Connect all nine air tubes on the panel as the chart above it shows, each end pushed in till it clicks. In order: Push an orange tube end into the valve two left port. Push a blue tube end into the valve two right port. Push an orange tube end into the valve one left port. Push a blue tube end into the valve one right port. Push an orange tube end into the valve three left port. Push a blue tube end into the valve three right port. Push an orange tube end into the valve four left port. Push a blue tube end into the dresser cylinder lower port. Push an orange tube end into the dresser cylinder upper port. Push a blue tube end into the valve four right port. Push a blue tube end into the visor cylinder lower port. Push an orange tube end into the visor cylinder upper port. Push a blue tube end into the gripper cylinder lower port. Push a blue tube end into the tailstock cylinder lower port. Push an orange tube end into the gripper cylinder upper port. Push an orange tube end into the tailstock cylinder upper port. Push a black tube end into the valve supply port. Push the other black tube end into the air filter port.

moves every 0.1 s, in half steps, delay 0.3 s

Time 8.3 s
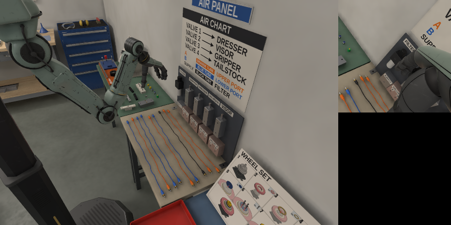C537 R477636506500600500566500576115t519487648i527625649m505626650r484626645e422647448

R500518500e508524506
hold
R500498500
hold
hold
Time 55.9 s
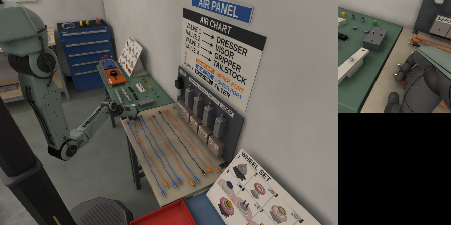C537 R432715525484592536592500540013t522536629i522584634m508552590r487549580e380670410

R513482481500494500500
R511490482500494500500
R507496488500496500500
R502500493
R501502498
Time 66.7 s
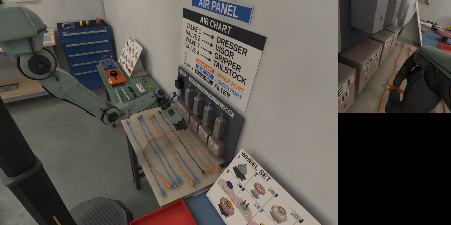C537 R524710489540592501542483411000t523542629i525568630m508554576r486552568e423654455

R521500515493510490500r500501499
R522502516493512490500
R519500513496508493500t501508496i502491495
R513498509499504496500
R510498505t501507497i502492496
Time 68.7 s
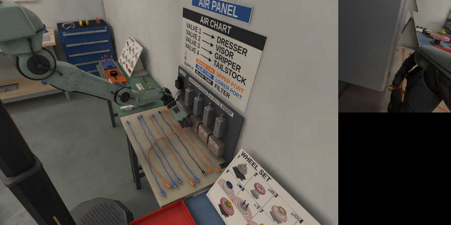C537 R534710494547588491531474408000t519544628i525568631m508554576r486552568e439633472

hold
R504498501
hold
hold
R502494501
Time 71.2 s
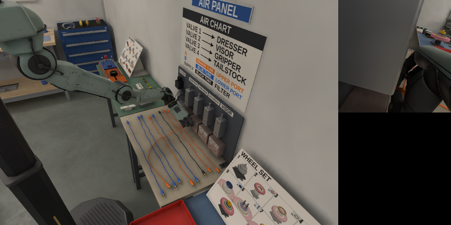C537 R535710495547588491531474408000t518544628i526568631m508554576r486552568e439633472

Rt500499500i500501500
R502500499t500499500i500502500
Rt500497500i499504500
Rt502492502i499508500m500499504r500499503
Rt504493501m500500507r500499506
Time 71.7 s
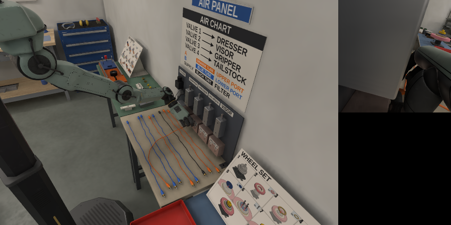C537 R536709495547588491531474408000t518542628i526569631m508554576r486552568e440633472

Rt503497501i499504500m500500507r500499506
Rt502500500m500500507r500499506
R496496499m500499506r500498505
R491492498t502500500r500498505
R487486498
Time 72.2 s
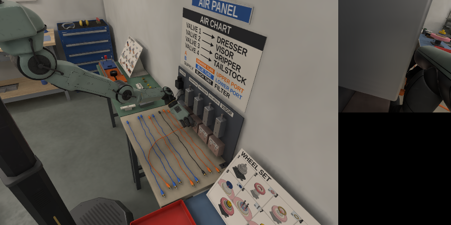C537 R536709495547588491531474408011t521535629i524577631m508553584r486550574e440633472

R482480495m500500501
R475476493500498500500
R470476490500496500500
R467476489500490500500
R466478491499484502500
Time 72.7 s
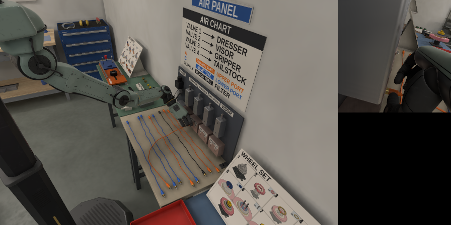C537 R533706494547588492531475408010t523535629i524577631m508552589r486548580e435640468

R466480491499480502500
R463480495501476504500
R458482494501472504500
R455482495501468504500
R449484497499466504500
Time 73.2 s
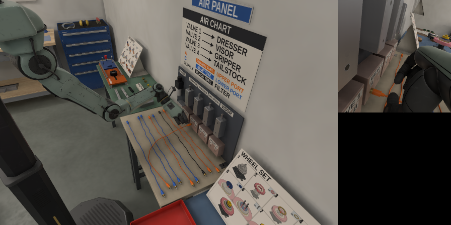C537 R523699492546589498544476414010t523535629i524577631m508552589r486548580e419656454

R448486499499466504500
R450490501501466504500
R451492502502466506500
R449494503502466506500
R447494505501466504500
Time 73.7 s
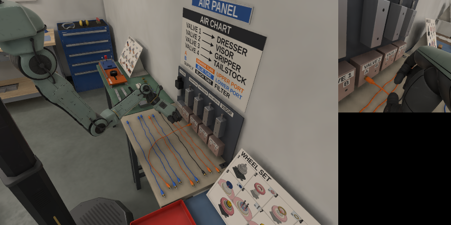C537 R509694492540591512570479431010t523535629i524577631m508552589r486548580e404665439

R447496505501466504500
R447498505502464506500
R447500505502464506500
R448500507502466506500
R448502509500464506500
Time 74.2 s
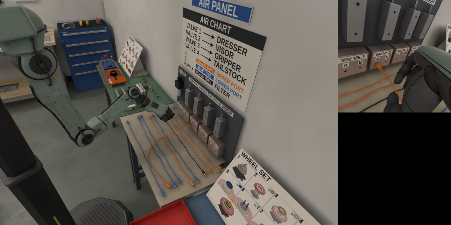C537 R496693494531592523587482455010t523535629i524577631m508552589r486548580e394669429

R447504510500464506500
R447504510502464506500
R448506509502464508500
R449508511502466508500
R449508511502466506500
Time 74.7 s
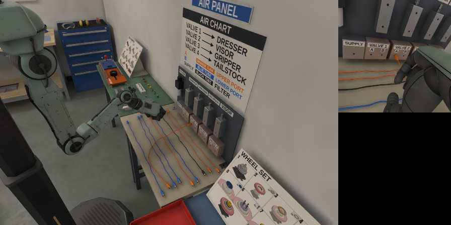C537 R479693497515594532599488490010t523535629i524577631m508552589r486548580e383670416

R452510513502464506500
R452512513502466506500
R452512513502466506500
R452514514502464508500
R452518514500466508500
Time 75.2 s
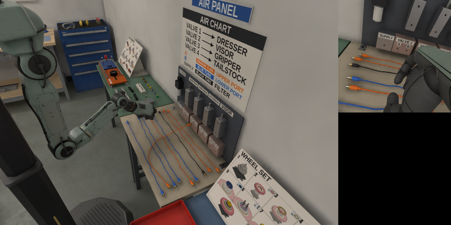C537 R464696500498594535597493524010t523535629i524577631m508552589r486548580e377670411

R452520514500466506500
R453520516502466506500
R455524518502468506500
R456528520500470506500
R458532521500478506500
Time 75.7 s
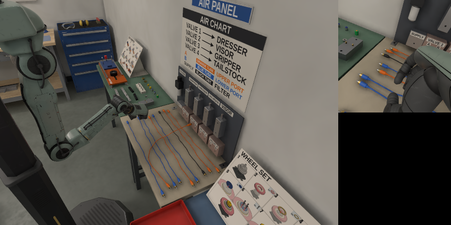C537 R449700504482593532584497554010t523535629i524577631m508552589r486548580e375669409

R462536520501486504500
R473530514
R483520507
R490510503
R496504501
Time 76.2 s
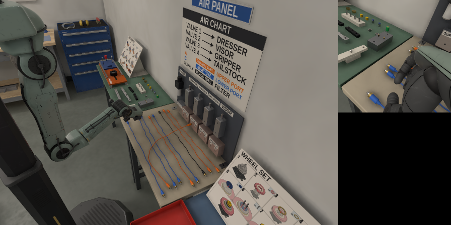C537 R438708509473592527571500571010t523535629i524577631m508552589r486548580e375669408

hold
hold
R494508506
R487518512500498500500
R481524514
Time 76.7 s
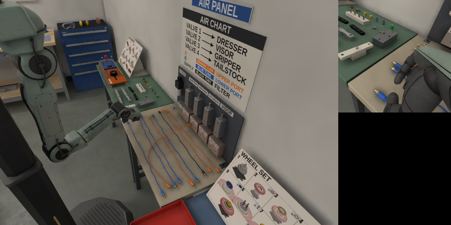C537 R436710510472592528571500570010t523535629i524577631m508552589r486548580e375669408

R481526514
R486524510
R493520504
R498518501
R500518500
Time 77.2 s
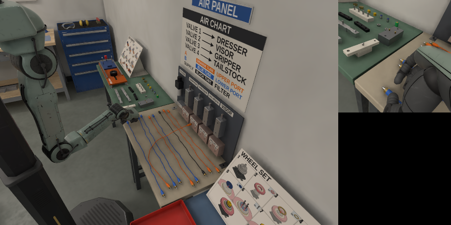C537 R432716513472592527570500571010t523535629i524577631m508552589r486548580e375669407

R500516500
R501512502
hold
Rt499500500
hold
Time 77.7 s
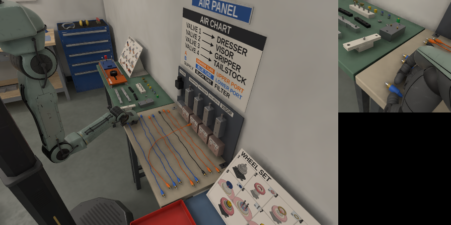C537 R432721514472592528570500571010t523535629i524577631m508552589r486548580e375669407

Ri499500500
R499502498t499501500i499498500
Rt499504500i500495500
Rt500504500
R500502500i501495500
Ri501495500
Rt500501500i501495500
Rt500498500i500499499
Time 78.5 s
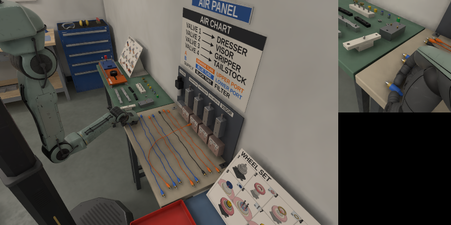C537 R432721513472592528570500571004t523539628i524573631m508552589r486548580e375669407

Rt500501499i500498498m500500498r500500498
R498502501t500504498i500496497m500500496r500500496
Rt500505498i501495498
Rt501507498i501494498m500500496r500500496
Rt501504499i501497499m500500496r500500497
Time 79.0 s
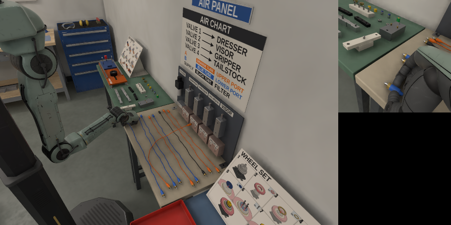C537 R432721514472592528570500571002t523539628i524569630m508552588r486548579e375669407

Rt500502500i500499500m500500496r500500497
Rm500500496r500501497
Rm500500497r500501497
Ri500497499m500501497
Ri500498499r500501498
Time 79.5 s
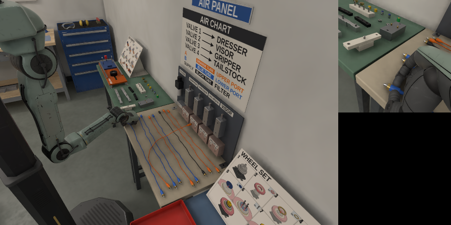C537 R431721514472592528570500571000t522541628i525568630m508552581r486549572e375669406

Rr500502499
R502502499t501503499i501497499
R502498499t501504499i501496499m500500499r500501499
R502492501500502500500i501495498
R505482503501504502500t500502499i500497498m500501498r500500498
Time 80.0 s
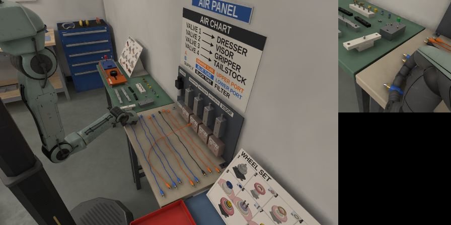C537 R432721513472592528570500571001t522541628i525568630m508553578r486551569e375669407

R506470500501506502500i500498499m500501500r500500499
R508460500500510500500t501502499m500500501r500500501
R513454500499516502500t501504499i500497499m500499502
R516448499499522502500
R520444498499528504500t501505499i501496498
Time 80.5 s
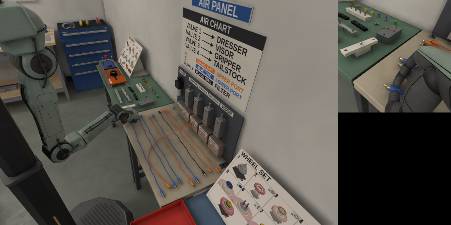C537 R433716514473592529573500568001t522540628i525568630m508554577r486551568e375669407

R524442495501532504500i501495498m500500499r500500499
R527440494501532504500t501506498i501494497m500501498
R533442490499534504500
R538446488499536504500t501507497i501493497r500500499
R542450485499536504500
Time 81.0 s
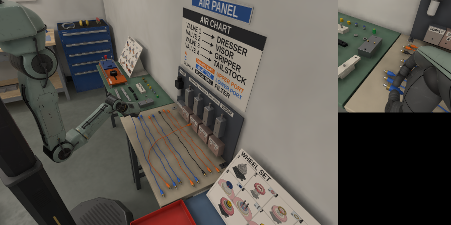C537 R438701513478591535588503548000t522541628i525567631m508553578r486551569e376669407

R543454485499534504500t501508497
R547458482499534504500t502508497
R550462479497534505500
R552466478497534505500
R554472477499534504500
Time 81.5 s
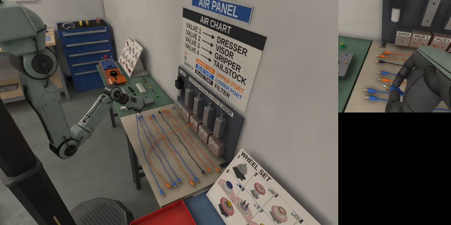C537 R451685509488590543599508513000t522542628i525567631m508554576r486551567e381670414

R556478477499534504500
R557482474499534504500
R559486474499534504500
R559490474497534505500
R559494474497534505500
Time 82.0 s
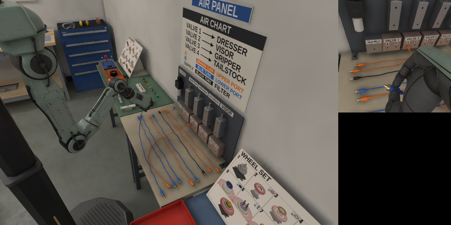C537 R466678502498589545597513480000t522542628i525567631m508554576r486551567e389670423

R559500474499534502500
R559504474499534502500
R557506474499534504500
R559510474499536504500
R560516476499536504500
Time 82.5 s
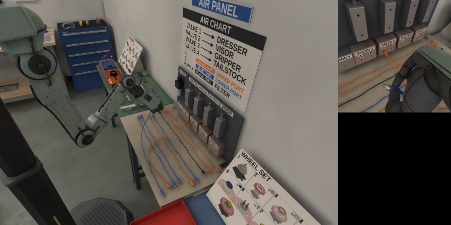C537 R482677495507589544587516453000t522542628i525567631m508554576r486551567e396668429

R558520476499534504500
R556522477499534502500
R556526479499536502500
R554530479499534504500
R557538481499530504500
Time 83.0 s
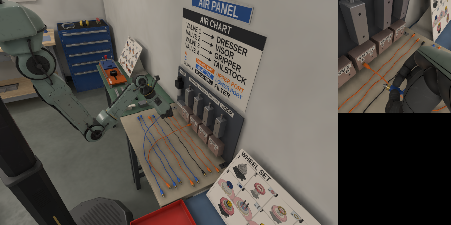C537 R498681488517590540565520427000t522542628i525567631m508554576r486551567e406666436

R559546482499522502500
R561554481498514501500
R558560485
R553562490
R544560493
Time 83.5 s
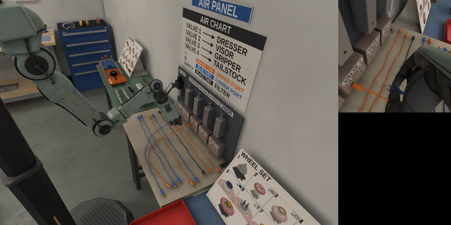C537 R516694482524591534542522412000t522542628i525567631m508554576r486551567e418661441

R533552498
R521538500
R511522501
R504508501
Rt502505498i501494497m500500499
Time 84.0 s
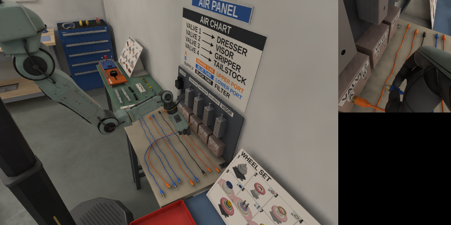C537 R527708480524591533541522412000t522542628i525567631m508554576r486551567e424658442

Rt502503499i501496498
Rm500500501r500500501
R502500501t501505498i501495497m500499502r500500502
R508500506500502500500t501508497i501492496r500500501
R516500510501504502500
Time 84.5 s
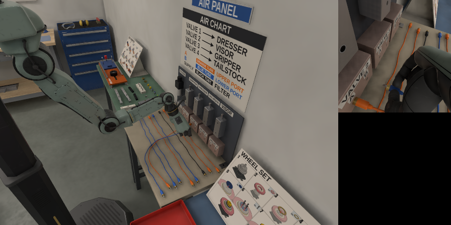C537 R528710480524591534542521412000t523541629i525567631m508554576r486551568e424658442

R521500513501506502500t502509496m500501499r500500499
R522500512
R517500509500502500500
R514498506500502500500
R509498503
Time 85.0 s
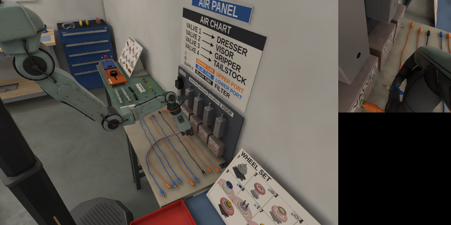C537 R532710482525591533538522410000t523542628i525567631m508554577r486551568e428655444

R507498504
R507500504
R507500504
R507500504
R509498502
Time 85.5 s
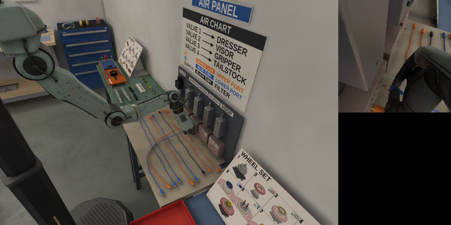C537 R536710484525591533538522410000t523542628i525567631m508554576r486551568e432652447

R509498502i502491495m500500499
R510500505t502511496i502489494
R514500506t503513495i502488493
R517500507t504514494i503486492
R519500509t505516492i504484490
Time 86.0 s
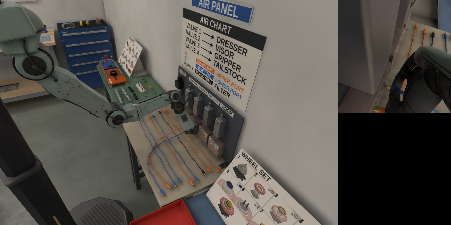C537 R537710484525591533538522410000t522542628i525567631m508554576r486551568e434651447

R519498509t506517491i504483489
R517498509
R510500505
R505500503t504517492
R502500501
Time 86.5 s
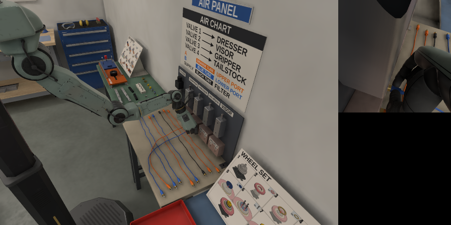C537 R539710485525591533538522410000t521542628i525566631m508554575r486551568e436649448

R502500501
hold
hold
R501500504t502511495i502489494
Rt500502499i500498499
Rt500499500i500501500
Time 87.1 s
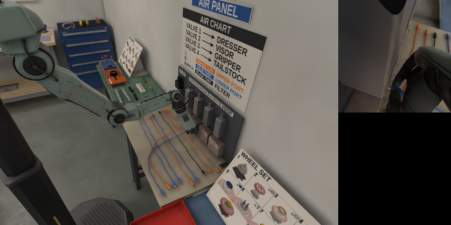C537 R539710485525591533538522410000t521542628i525566631m508554575r486551568e435650448

hold
Rt500499500
Rt500499500i500501500
Rt501495500i500504499
R501500502t501491501i499510499m500499506r500498505
Rt501489501i498513499m500499507r500497507
Rt501494500i499508500m500500507r500498508
Rt501499500m499500507r500499506
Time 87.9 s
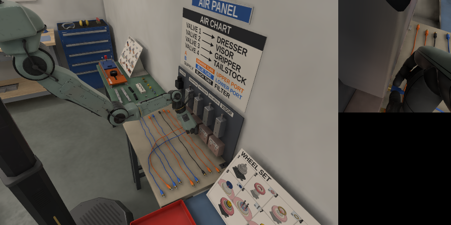C537 R539710485525591533538522410004t521539628i524570631m508554575r486551568e435650448

R501500498m499499506r500500504
R499498498t500501500m500499505
R497494497r500500501
R492490494r500500501
R486486489
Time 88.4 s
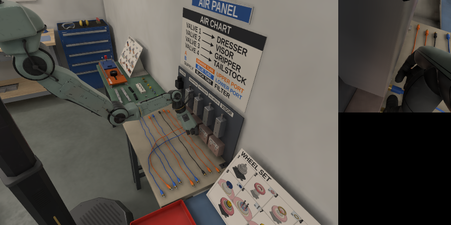C537 R539710485525591533538522410017t522531629i523581630m508552588r486548579e436650448

R482480489
R476476490500496500500
R470472492498490501500
R467474493498480501500
R468474497498472501500
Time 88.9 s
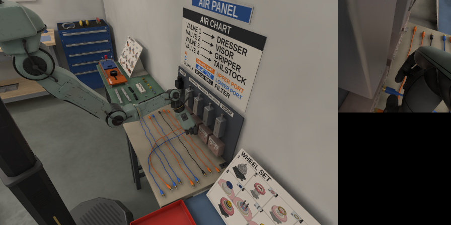C537 R536705483525591533538522410016t522531629i523581630m508552589r486548580e431653446

R467476502496466499500
R468478505498464499500
R466484510498464499500
R466486512498464499500
R469488514498466499500
